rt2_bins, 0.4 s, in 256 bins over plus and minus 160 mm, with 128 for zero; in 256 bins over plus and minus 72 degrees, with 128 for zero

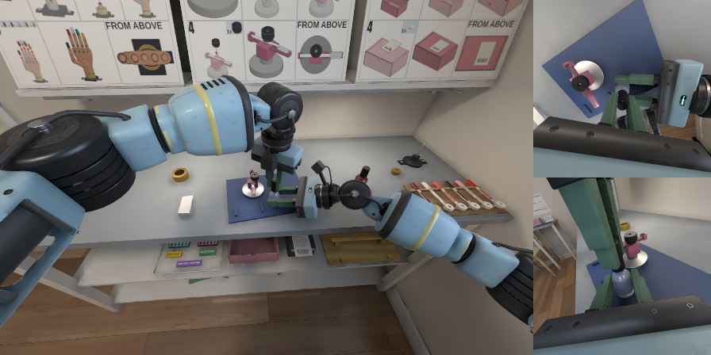R 574 -32 811, 27 92 -30, 96 -28 0, 32. L 573 -33 864, -1 1 -100, -53 -85 0, 16. Base. Head -1 43. Camera 227 -2 1210, 73 -2 -68, -3 -100 0

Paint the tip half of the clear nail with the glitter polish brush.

0 128 128 128 128 128 128 207 128 128 128 128 128 128 236 128 128 128 128 128
